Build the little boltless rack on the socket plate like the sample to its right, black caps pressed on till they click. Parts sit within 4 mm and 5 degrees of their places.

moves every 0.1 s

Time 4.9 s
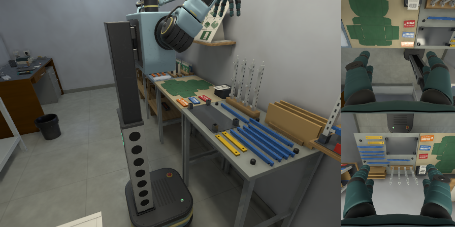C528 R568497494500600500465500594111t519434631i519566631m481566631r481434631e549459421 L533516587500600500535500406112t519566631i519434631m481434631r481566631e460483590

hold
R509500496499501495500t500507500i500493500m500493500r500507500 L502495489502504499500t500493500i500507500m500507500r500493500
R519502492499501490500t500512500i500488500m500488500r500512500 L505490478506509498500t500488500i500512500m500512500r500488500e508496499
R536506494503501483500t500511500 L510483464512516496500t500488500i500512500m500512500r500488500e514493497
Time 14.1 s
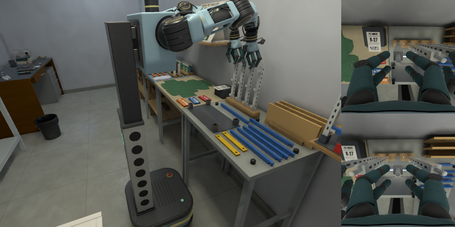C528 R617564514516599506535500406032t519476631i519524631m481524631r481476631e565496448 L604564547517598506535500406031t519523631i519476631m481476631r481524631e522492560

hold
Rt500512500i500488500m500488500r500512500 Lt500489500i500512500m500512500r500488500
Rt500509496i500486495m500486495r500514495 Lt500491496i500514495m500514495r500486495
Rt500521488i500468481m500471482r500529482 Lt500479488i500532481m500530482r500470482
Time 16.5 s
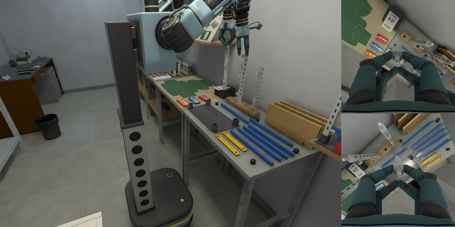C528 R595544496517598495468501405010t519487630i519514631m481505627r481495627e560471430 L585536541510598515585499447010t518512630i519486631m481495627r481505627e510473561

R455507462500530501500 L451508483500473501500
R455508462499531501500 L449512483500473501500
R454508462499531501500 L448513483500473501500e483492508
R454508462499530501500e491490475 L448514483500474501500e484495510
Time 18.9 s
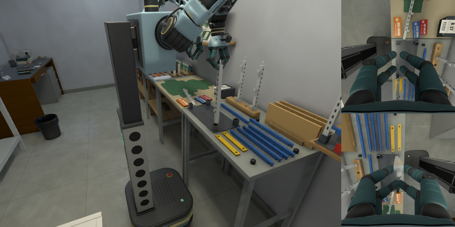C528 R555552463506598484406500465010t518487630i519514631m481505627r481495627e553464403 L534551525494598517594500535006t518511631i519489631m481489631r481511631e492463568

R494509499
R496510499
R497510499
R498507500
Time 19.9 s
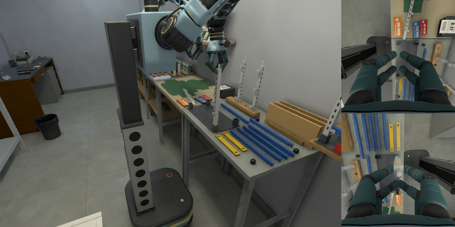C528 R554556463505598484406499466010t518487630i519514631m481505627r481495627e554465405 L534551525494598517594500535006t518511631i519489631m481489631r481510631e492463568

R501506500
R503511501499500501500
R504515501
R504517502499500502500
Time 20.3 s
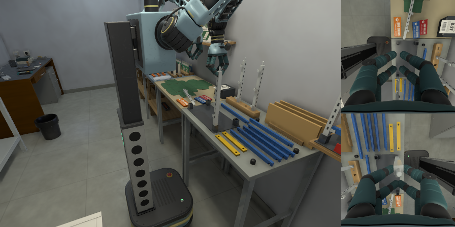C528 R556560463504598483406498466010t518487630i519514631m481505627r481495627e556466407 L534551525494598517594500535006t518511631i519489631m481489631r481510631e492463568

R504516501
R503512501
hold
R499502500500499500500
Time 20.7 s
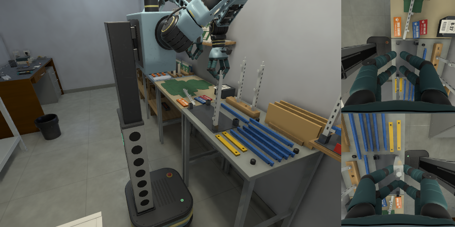C528 R557564464503598482406497466010t518487630i519514631m481505627r481495627e558468409 L534551525494598517594500535006t518511631i519489631m481489631r481510631e492463568

hold
hold
hold
R500501499t500525486i500459468m500470476r500530476 Lt500505500i500495500m500495500r500506500
Rt500510496i500482491m500487493r500513493 Lt500514500i500486500m500486500r500515500
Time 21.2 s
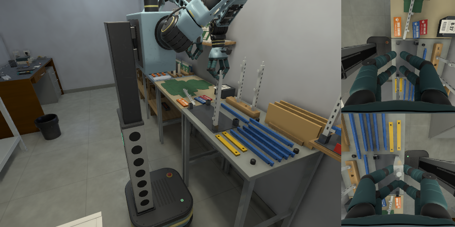C528 R557564464503598482406497465010t518487630i519514631m481505627r481495627e558468410 L534551525494598517594500535007t518512631i519488631m481488631r481511631e492463568

Rt500499500i500501500m500501500r500499500
Rt500497500i500503500m500503500r500497500
Rt500495500i500504500m500504500r500496500
Rt500490501i500508500m500512502r500488502
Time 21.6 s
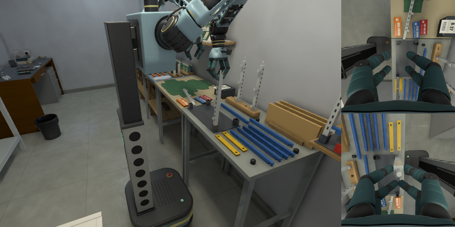C528 R557564464503598482406497465017t518484630i519517631m481508627r481492627e558469410 L534551525494598517594500535033t518525631i519476631m481476631r481524631e492463568

Rt500491501i500508500m500513503r500487503
Rt500495501i500505500m500513503r500487503
hold
Rm500505501r500495501
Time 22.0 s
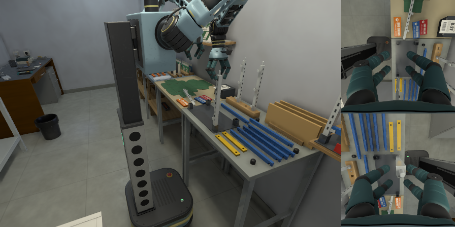C528 R557565464503598482406497465032t518476631i519524631m481521630r481479630e558469409 L534551525494598517594500535034t518525631i519475631m481475631r481525631e492463568

R499498500 L499500500
R499490500 L498505507
R499479500 L497512516500501500500e498512515
R501465501500499500500r500499500 L496523530500502500500e495528532
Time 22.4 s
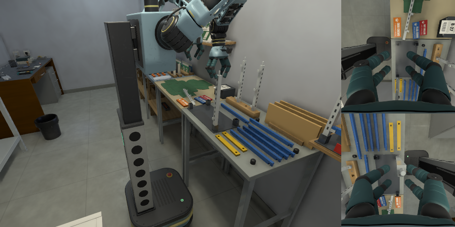C528 R557562464503598482406497465031t518476631i519524631m481523631r481477631e558468408 L534552527494598516594500535034t518525631i519475631m481475631r481525631e491464569

R505454504500496500500m500501500 L495531543500503500500e490544545
R518452511500487500500 L495538552499503499500e483556550
R532456518500477500500 L494541557500503499500e475562549
R543462523500469500500 L494543558500503499500e468565543
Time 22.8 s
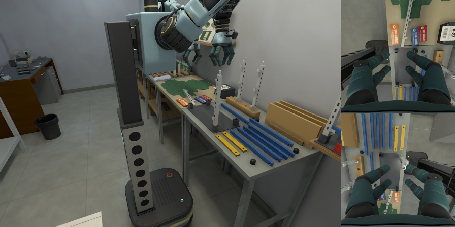C528 R562547467505599484411497454031t518476631i519524631m481524631r481476631e555466404 L532564542495599515595500531034t518525631i519475631m481475631r481525631e486481585

R548467525500465500500 L494544558500503500500e463563535
R550471526501463499500 L494544558501503500500e460560527
R551476526501463499500 L494543558501503499500e460553518
R551483526501463498500 L493543559501503499500e463544511
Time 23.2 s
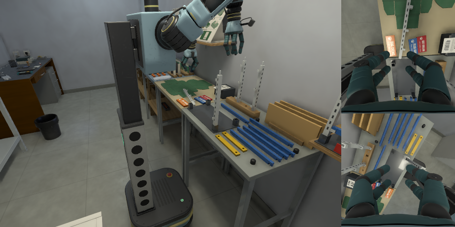C528 R579537476511599487437497423031t518476631i519524631m481524631r481476631e558468408 L531578561496599514596500528034t518525631i519475631m481475631r481525631e474501595

R552490525501463498500 L493543559501503499500e468535506
R553499526501463498500 L493543560501503500500e475526503
R554507526501463499500 L494543559501504500500
R554515526501462499500 L495542559501504499500
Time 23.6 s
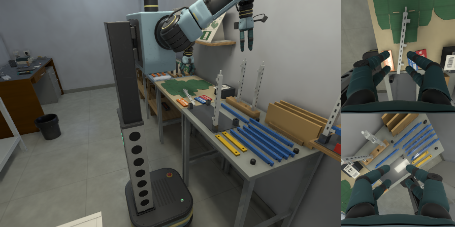C528 R596535485515599494474498403031t518476631i519524631m481524631r481476631e563474416 L530593581496599514597501524034t518525631i519475631m481475631r481525631e464511597

R554521526502462498500 L495542559501504499500
R552526525502464498500 L494542559501503499500
R549527524502466498500 L494542558501503499500
R541524519501471498500 L494541557500503499500
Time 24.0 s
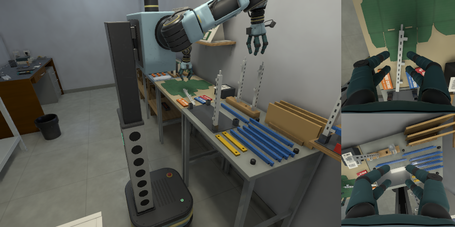C528 R614542494516599502515499401031t518476631i519524631m481524631r481476631e568484425 L528607601497599514598500521034t518525631i519475631m481475631r481525631e463514597

R531519514501477498500 L495539554500504499500
R519512508501486498500 L496532545
L497524534501502499500
R503502500 L498513521
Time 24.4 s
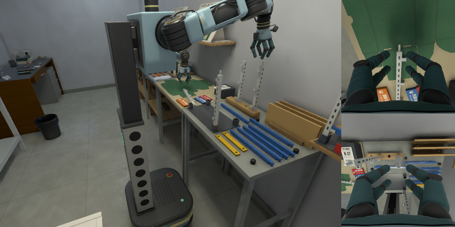C528 R622548498516599505535499406031t518476631i519524631m481524631r481476631e570490431 L527619617497599513598500517034t518525631i519475631m481475631r481525631e468518596

hold
L500501503
hold
hold
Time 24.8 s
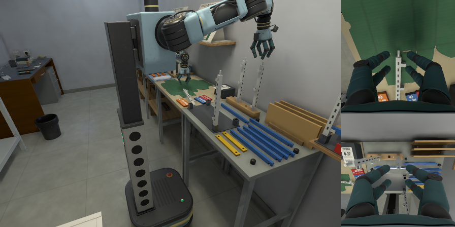C528 R623548498517598506535500406031t518476631i519524631m481524631r481476631e570491431 L527621620498599514599500517034t518525631i519475631m481475631r481525631e470519596

hold
hold
L500508498501501500500
L500517498
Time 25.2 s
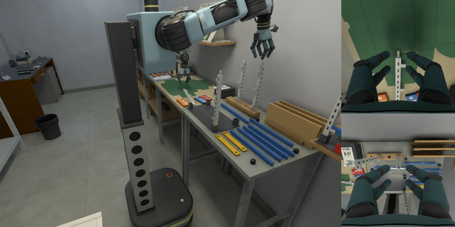C528 R623548498517598506535500406031t518476631i519524631m481524631r481476631e570491431 L527623620498599514599500516034t518525631i519475631m481475631r481525631e470519596

L500524499
L500526499
L500523499
L500519498
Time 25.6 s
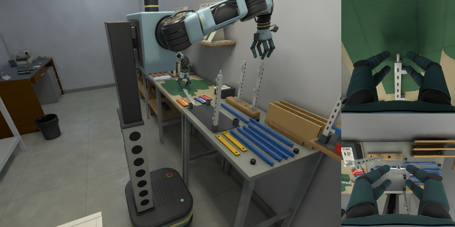C528 R623548498517598506535500406031t518476631i519524631m481524631r481476631e570491431 L527631620498599514599500516034t518525631i519475631m481475631r481525631e475523595

L499515498
L499513498
hold
L499504499
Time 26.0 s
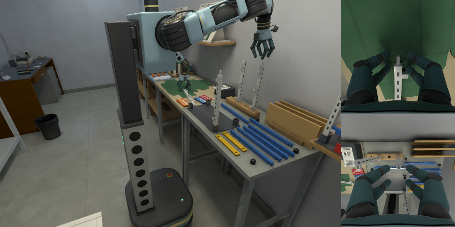C528 R623548498517598506535500406031t518476631i519524631m481524631r481476631e570491431 L527635620498599514599500516034t518525631i519475631m481475631r481525631e477526594

hold
hold
hold
Lt500494500i500506500m500506500r500494500
Lt500488500i500512500m500512500r500488500
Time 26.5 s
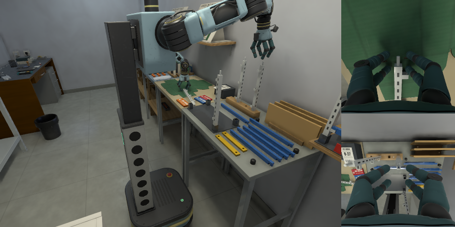C528 R623548498517598506535500406031t518476631i519524631m481524631r481476631e570491431 L527636620498599514599500516029t518522631i519477631m481477631r481523631e477526594

Lt500488500i500512500m500512500r500488500
Lt500496499i500507498m500507498r500493498
Lt500485493i500524489m500523489r500476489
Lt500476486i500536476m500538475r500462475
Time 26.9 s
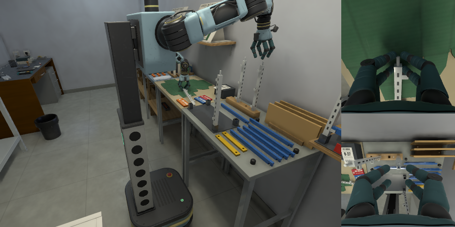C528 R623548498517598506535500406031t518476631i519524631m481524631r481476631e570491431 L527636620498599514599500516000t518508628i519495627m481486630r481514630e477526594

Lt500471481i500540467m500545464r500455464
Lt500478485i500531474m500543466r500457466
Lt500484490i500523482m500537475r500463474
Lt500490494i500516489m500530482r500470482
Lt500496498i500507495m500522489r500478489
Lt500503501i500498500m500513495r500487495
Lt500509503i500489504m500503499r500496499
Lt500509503i500489504m500503499r500497499
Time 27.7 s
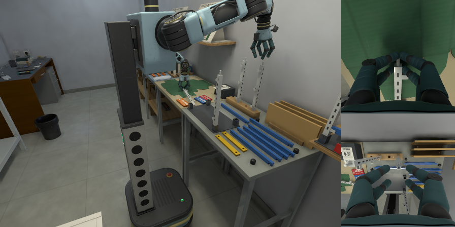C528 R623548498517598506535500406031t518476631i519524631m481524631r481476631e570491431 L527636620498599514599500516000t518510628i519494627m481485631r481515631e477526594

Lt501500500i500500499m500512495r500488495
Lt500482491i500524485m500532481r500468481
Lt500470480i500539467m500545463r500455463
Lt500474482i500534470m500546461r500454461
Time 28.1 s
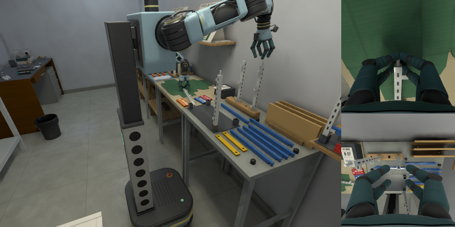C528 R623548498517598506535500406031t518476631i519524631m481524631r481476631e570491431 L527636620498599514599500516000t519507627i519497625m481486630r481514630e477526594

Lt500482488i500525480m500541469r500459469
Lt500488493i500518487m500535477r500465477
Lt500494497i500510494m500527485r500472485
Lt500499500i500502499m500519491r500480491
Lt500505502i500493503m500510496r500490496
Lt500510504i500486505m500502499r500497499
Lm500503499
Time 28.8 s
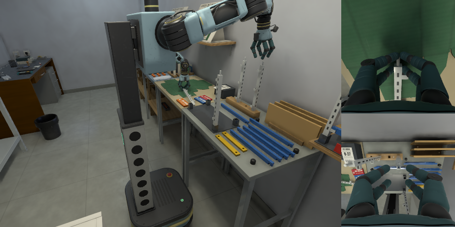C528 R623548498517598506535500406031t518476631i519524631m481524631r481476631e570491431 L527636620498599514599500516003t519512628i519493626m481485630r481515631e477526594

Lt500492496i500510494m500523489r500477489
Lt500475485i500533477m500540473r500461472
Lt500469479i500540466m500546461r500454460
Lt500480486i500528477m500544464r500456464
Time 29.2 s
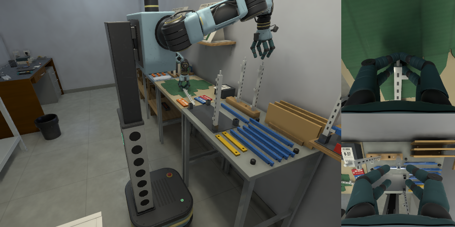C528 R623548498517598506535500406031t518476631i519524631m481524631r481476631e570491431 L527636620498599514599500516000t519507625i519498622m481486630r481513630e477526594

Lt500486492i500520486m500538473r500462473
Lt500492496i500512492m500531481r500469481
Lt500498499i500504498m500524488r500476488
Lt500504502i500496502m500515494r500485494
Lt500509504i500487506m500505498r500495498
Lt500510504i500486506m500503499r500497499
Lt500501500i500498501m500512495r500488495
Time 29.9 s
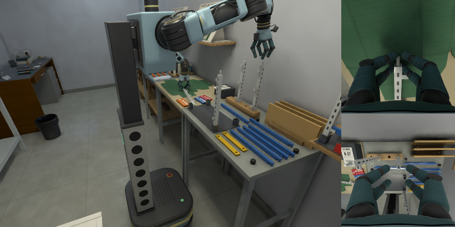C528 R623548498517598506535500406031t518476631i519524631m481524631r481476631e570491431 L527636620498599514599500516010t519515629i519489627m481485631r481515631e477526594

Lt500483491i500523486m500532481r500468481
Lt500469480i500540467m500545463r500455463
Lt500473482i500535469m500546460r500454460
Lt500481488i500526479m500543465r500456465
Lt500486492i500519486m500538473r500462473
Lt500492496i500512493m500531481r500468481
Lt500498499i500504498m500523488r500476488
Lt500504502i500496502m500515494r500485494
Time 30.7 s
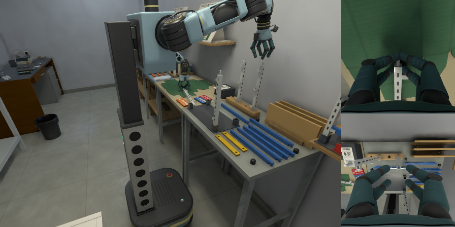C528 R623548498517598506535500406031t518476631i519524631m481524631r481476631e570491431 L527636620498599514599500516000t519508626i519498623m481486630r481514630e477526594

Lt500509504i500487505m500505498r500494498
Lt500510504i500485506m500503499r500497499
Lt500501501i500497502m500512495r500488495
Lt500482491i500522487m500532481r500468481
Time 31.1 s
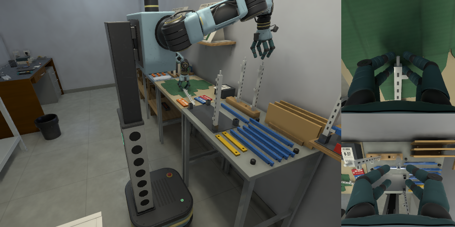C528 R623548498517598506535500406031t518476631i519524631m481524631r481476631e570491431 L527636620498599514599500516015t519517629i519486628m481485631r481515631e477526594

Lt500469480i500540468m500545463r500455463
Lt500473482i500536469m500546461r500454460
L500497499t500481488i500526479m500543465r500456465
L500489499t500487492i500519486m500538473r500462473
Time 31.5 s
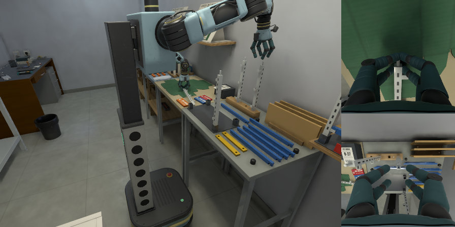C528 R623548498517598506535500406031t518476631i519524631m481524631r481476631e570491431 L527636620498599514599500516000t519507625i519498622m481487630r481514630e477526594

L500481499501500500500t500492496i500512492m500531481r500469481
L499472500t500498499i500504498m500523488r500476488
L499467500502500500500t500504503i500496503m500515494r500485494
L499461499502500500500t500510504i500487506m500505498r500495498
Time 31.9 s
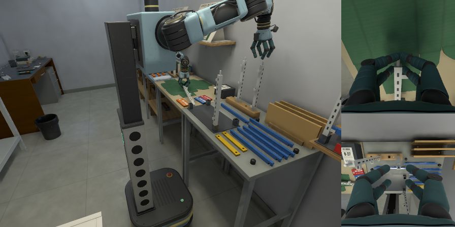C528 R623548498517598506535500406031t518476631i519524631m481524631r481476631e570491431 L527628620498599516599499516000t519509626i519497623m481486630r481514630e473522595

L499457498502500501500t500510504i500485506m500503499r500497499
L500451495502500501500t500501500i500498501m500512495r500488495
L501447492503499501500t500482491i500523486m500532481r500468481
L501443488503499501500t500469480i500540467m500545463r500455463
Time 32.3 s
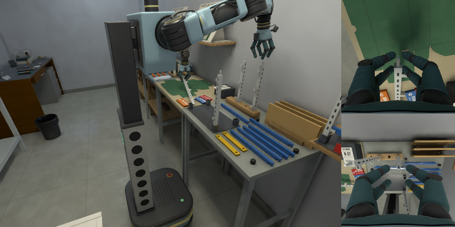C528 R623548498517598506535500406031t518476631i519524631m481524631r481476631e570491431 L527613619497598518599500516003t519511627i519492626m481486630r481514630e465517597

L502442485503500501500t500473482i500536469m500546461r500454460
L502443480502500501500t500478486i500529476
L503443476i500529477r500455461
L503445471
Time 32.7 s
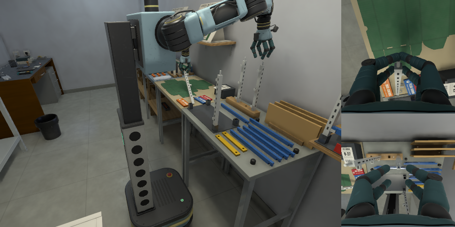C528 R623548498517598506535500406031t518476631i519524631m481524631r481476631e570491431 L528594614497598522599499516000t519507625i519499622m481487630r481514630e458513596

L504449467499500500500t499477486
L505453462498500500500t499476485i500529476
L506457459497500500500
L507462456496500500500i500530475e508490500
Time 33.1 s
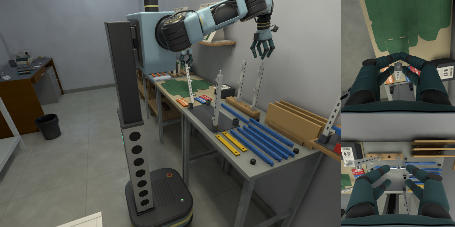C528 R623548498517598506535500406031t518476631i519524631m481524631r481476631e570491431 L530578602498598521599499516000t518507626i519499623m481487630r481514630e456511596

L506468456495500500500t500475484i500531475e511489500
L506475457495500500500t500478486i500528477m500543465r500456464
L506480459494500500500t500483490i500521484m500537473r500462473
L506483460494500500500t500489494i500514490m500531481r500468481
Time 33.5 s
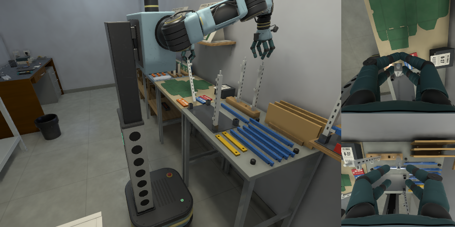C528 R623548498517598506535500406031t518476631i519524631m481524631r481476631e570491431 L532569589498599517599499516000t518508627i519499624m481487630r481514630e459508596

L506486460493500499500t500495497i500506496m500523488r500476488
L506488460493500499500t500501501i500498501m500514494r500485494
L506490460493500499500t500507503i500489504m500505498r500494498
L505492460493500499500t500509503i500487505m500502499r500497499
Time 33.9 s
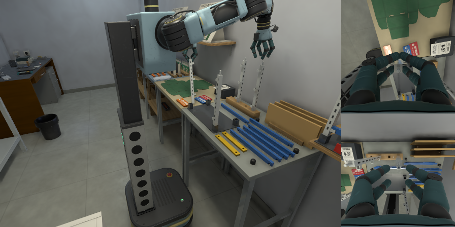C528 R623548498517598506535500406031t518476631i519524631m481524631r481476631e570491431 L534565576499599510599499516000t518510628i519495625m481486630r481515631e463506596

L505493460493500499500t500501500i500498501m500512495r500487495
L505493462494500499500t500483491i500522486m500532481r500468481
L505491465495500499500t500470481i500539468m500545464r500455463
L504489471495500499500t500474482i500535469m500546461r500454460
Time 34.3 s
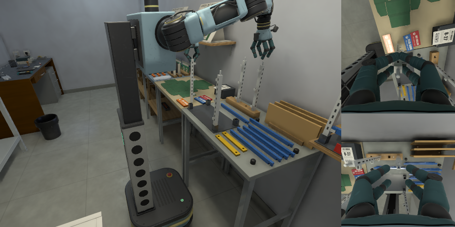C528 R623548498517598506535500406031t518476631i519524631m481524631r481476631e570491431 L536563563500600504599499516000t518507626i519498624m481486630r481514630e468505596

L503488476t500482488i500525480m500541469r500459468
L502491484t500488493i500517488m500535477r500465477
Lt500494497i500509494m500527485r500472484
L500498496499500500500t501500500i500501499m500519491r500480491
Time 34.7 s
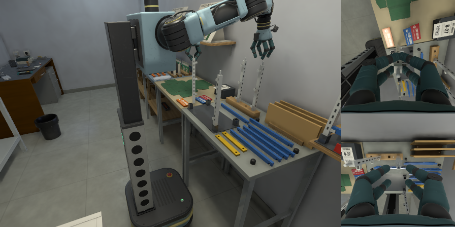C528 R623548498517598506535500406031t518476631i519524631m481524631r481476631e570491431 L537560557501600501599499516000t518508626i519498623m481486630r481514630e471503596

Lt500506503i500492503m500510496r500490496
L499499499t500510504i500486506m500503499r500497499
Lm500503499e501495499
Lt500492496i500510495m500523489r500477489
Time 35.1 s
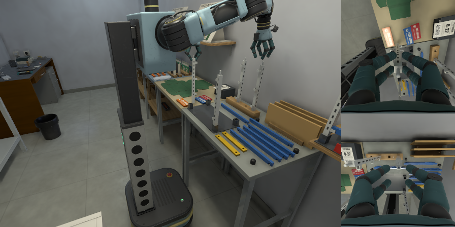C528 R623548498517598506535500406031t518476631i519524631m481524631r481476631e570491431 L537560557500600500599500516013t518516630i519487628m481485631r481515631e471503596

Lt500475486i500533477m500539473r500460473
Lt500469479i500541465m500546460r500453460
Lt500478485i500530473r500454460
Lt500484490i500522482m500540470r500460469
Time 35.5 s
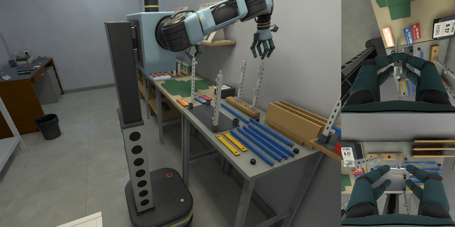C528 R623548498517598506535500406031t518476631i519524631m481524631r481476631e570491431 L537560557500600500599500516000t518507625i519498623m481487630r481513631e471502596

Lt500490494i500515489m500534478r500466477
Lt500496498i500507495m500527485r500473485
Lt500501501i500499500m500519491r500481491
Lt500507503i500490504m500509496r500491496
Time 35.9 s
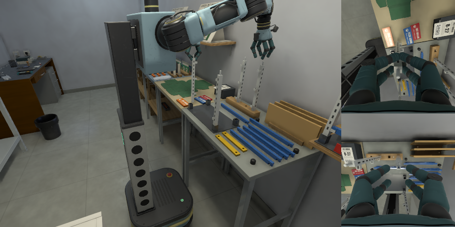C528 R623548498517598506535500406031t518476631i519524631m481524631r481476631e570491431 L537560557500600500599500516000t518509626i519497623m481486630r481514631e471502596

Lt500511505i500485506m500503499r500497499
Lt500507503i500491504m500507497r500492497
Lt501488494i500516491m500528485r500472485
Lt501472482i500536472m500543467r500457467
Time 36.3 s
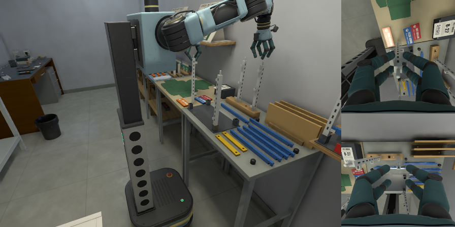C528 R623548498517598506535500406031t518476631i519524631m481524631r481476631e570491431 L537560557500600500599500516009t518514629i519489627m481485630r481514631e471502596

Lt500470480i500538467m500546461r500454460
Lt500480486i500527477m500544463r500455462
Lt500486492i500519486m500539472r500461471
Lt500492496i500512493m500533480r500467479
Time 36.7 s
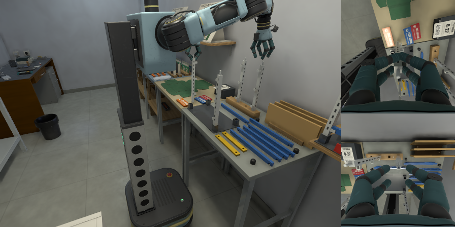C528 R623548498517598506535500406031t518476631i519524631m481524631r481476631e570491431 L537560557500600500599500516000t519507625i519498621m481487630r481514630e471502596

Lt500497499i500504498m500525487r500474486
Lt500503502i500496503m500517493r500483493
Lt500509504i500488505m500507497r500493497
Lt500511505i500484507m500503499r500497499
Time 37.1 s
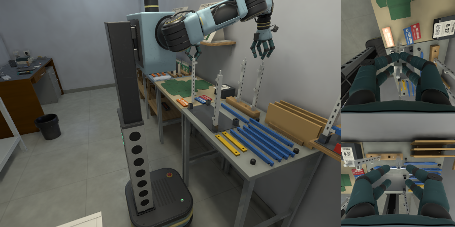C528 R623548498517598506535500406031t518476631i519524631m481524631r481476631e570491431 L537560557500600500599500516000t519511627i519495624m481486631r481515631e471502596

Lt500505502i500492504m500508497r500492497
Lt500486493i500518490m500528485r500471484
Lt500471482i500538471m500543467r500457467
Lt500470480i500539467m500546460r500454460
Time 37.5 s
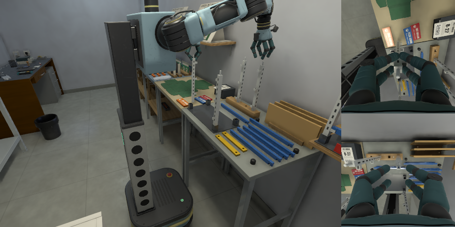C528 R623548498517598506535500406031t518476631i519524631m481524631r481476631e570491431 L537560557500600500599500516000t519507625i519497623m481486630r481514630e471502596

Lt500480486i500527477m500544462r500455462
Lt500486491i500520486m500539471r500461471
Lt500491495i500512492m500533479r500467479
Lt500497499i500505498m500525487r500474487
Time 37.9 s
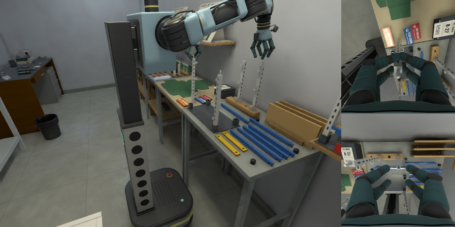C528 R623548498517598506535500406031t518476631i519524631m481524631r481476631e570491431 L537560557500600500599500516000t519508625i519498622m481486630r481514630e471502596

Lt500503502i500497502m500517493r500483493
Lt500509504i500488505m500507497r500493497
Lt500511505i500484507m500503499r500497499
Lt500507503i500488505m500503499
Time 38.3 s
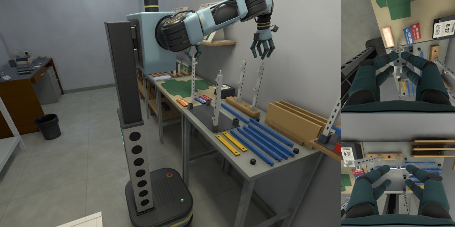C528 R623548498517598506535500406031t518476631i519524631m481524631r481476631e570491431 L537560557500600500599500516010t519515629i519490626m481485631r481515631e471502596

Lt500488495i500515493m500525488r500475487
Lt500472483i500536474m500541470r500459470
Lt500468479i500541465m500546460r500453460
Lt500479485i500528475m500545461r500455461
